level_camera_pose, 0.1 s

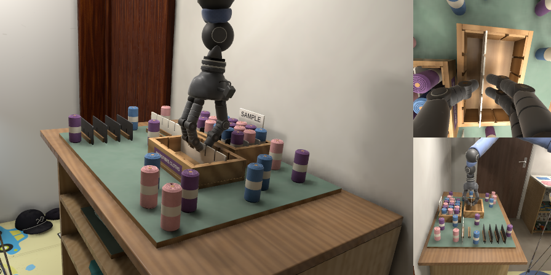R 10 258 851, -6 100 -5, -84 -8 -54, 14, tips 0 -19 176, 15 18 178, -15 18 178. Base. Camera 339, 2 28 96, 100 -8 0
R503564463494600495416492446014t500500500i500500500m500500500 B500500500

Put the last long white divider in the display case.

R503564463494600495416492446015t500499500
